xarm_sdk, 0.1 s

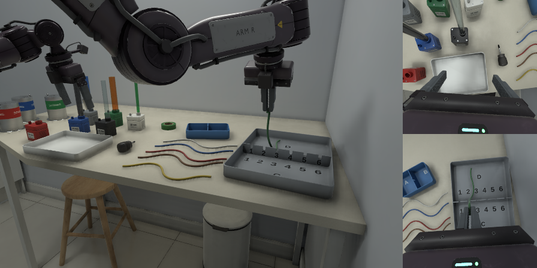R 634 -396 984, 37 4 -93, 10 -99 0, 5. L 431 150 972, 24 0 -97, 0 -100 0, 110. Camera -18 -581 1123, 81 49 -32, 52 -85 0
right.set_servo_cartesian([633.8, -395.7, 983.9, 179.9, -22.1, 5.9])
right.set_gripper_position(37)
left.set_servo_cartesian([431.2, 149.7, 972.5, 180.0, -13.7, -0.2])
left.set_gripper_position(850)

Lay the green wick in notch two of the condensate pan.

right.set_servo_cartesian([632.6, -388.3, 983.4, 181.9, -21.7, 5.7])
right.set_gripper_position(3)
